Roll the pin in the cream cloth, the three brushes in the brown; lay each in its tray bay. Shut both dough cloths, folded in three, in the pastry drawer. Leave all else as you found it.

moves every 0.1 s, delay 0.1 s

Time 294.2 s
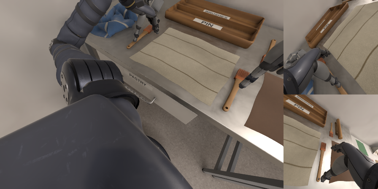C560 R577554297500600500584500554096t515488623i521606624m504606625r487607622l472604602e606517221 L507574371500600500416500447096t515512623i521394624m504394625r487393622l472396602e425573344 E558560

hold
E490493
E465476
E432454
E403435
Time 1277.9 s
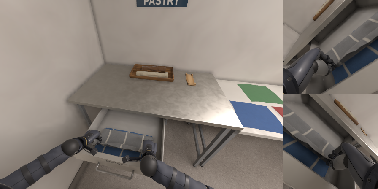C540 R508669320501599512509488599000t515536626i522551626m503551627r487548622l473549610e579629254 L434669336503599512474512404000t514461625i522449626m505448626r488453622l473452609e380603244 E511540

R500500499499500500500
hold
hold
R500501499 L500501499500501500500t505469485l500499500
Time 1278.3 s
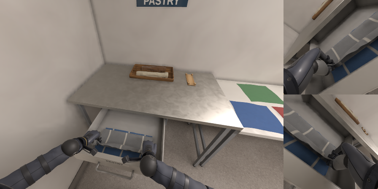C540 R508670320501599510509490599000t515536626i522551626m503551627r487548622l473549610e578629253 L434670335503599511474511404000t514461625i522449626m505448626r488453622l473452609e380602244 E511540

R500502499t502525490i498489495m501496496r500504500l499504500 L500502498499501500500t504479491i498511495m499504497r499495500l498494501
R500502499t501505496i499506500m501508498r500510500l498511501 Lt502498497i499495499m499492499r499483502l499488501
R500501498t500491499i500515500m501513500r500518500l498519501 L499501499t501512500i499486501m500488500r500482500l499482501
Rt499487499i499515500m500511499r501514500l500515500 L499500498t502516500i500484499m501489499r501488499l501484499
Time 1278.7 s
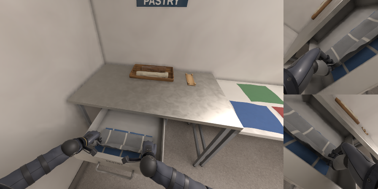C540 R508670319501599510509490599001t516538625i522553626m504554626r487552622l472553610e578629253 L434670335503599510473510404000t514460624i521447626m504446625r487447622l471446610e380602244 E511540

Rt499486501i499514499m500512500r501507499l501508499 Lt501515501i500486499m500489500r501493499
R499500499t500494500i499506499m500506499r500505499l501505499 L501499499t500506500i500494499m500494500r500495500l501495499
R499499499i500501499m500503500 L500499499i500499500
R500498498i500499500 L500498498
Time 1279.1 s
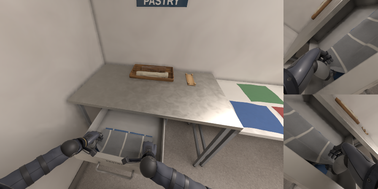C540 R508670319501599510509490599029t515525624i521569625m504568625r488566621l472568610e578630253 L434670334503599510473510404029t515475624i521431625m504432625r488433622l472430609e380602244 E511540

R500496498 L500497498
R500495497 L500495497
R499494497 L499494497
R499493496 L499492496
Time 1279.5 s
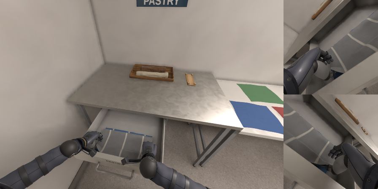C540 R508669318501599510509490599028t515525624i521568625m504568625r487569621l472571610e578630253 L434669333503599510473510404028t515475624i521432625m504432625r488431622l473429609e379601243 E511540

R499491496 L500490496
R499488496 L500488496
R499485496e502498504 L499486496
R500483497 L499484497
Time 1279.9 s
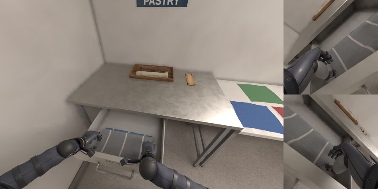C540 R507665316501599510509490599028t515525624i521568625m504568625r487569621l472571610e578630252 L434665331503599510473510404028t515475624i521432625m504432625r488431622l473429609e377598242 E511540

R500482498 L500482498
R500479500 L500479500
R501477503 L501477503
R501476506 L501476505
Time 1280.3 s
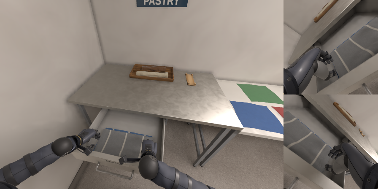C540 R507657315501599510509490599028t515525624i521568625m504568625r487569621l472571610e578629255 L433657331503599510473510404028t515475624i521432625m504432625r488431622l473429609e374592243 E511540

R501476507 L501476507
R502477508e499493513 L502477508
R502479509e500493514 L502479509
R502483508 L502483508
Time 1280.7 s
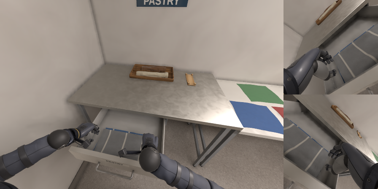C540 R508646318501599510509490599028t515525624i521568625m504568625r487569621l472571610e577627260 L434646333503599510473510404028t515475624i521432625m504432625r488431622l473429609e372587247 E511540

R501488506 L502488507
R500494503 L501493504
R500498501
hold
